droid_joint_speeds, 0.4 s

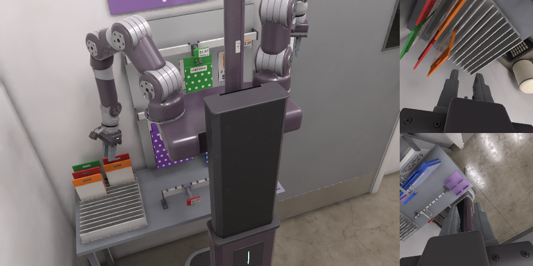R joints 45 1 5 132 0 42 -15, 244 -374 622, 0 -1 -100, -50 -87 0, 26. L joints 34 35 63 78 -91 16 -3, 286 414 301, -9 26 -96, -86 -51 -6, 26. Torso joints 988. Base. Camera -819 320 1184, 76 -21 -61, -31 -95 -6

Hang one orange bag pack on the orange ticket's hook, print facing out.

[0.00, 0.00, 0.00, 0.00, 0.00, 0.00, 0.00, 0.73, 0.31, 0.43, 0.43, -1.07, -1.13, -0.03, -0.26, 0.72, 0.000, 0.000, 0.000, 0.000]
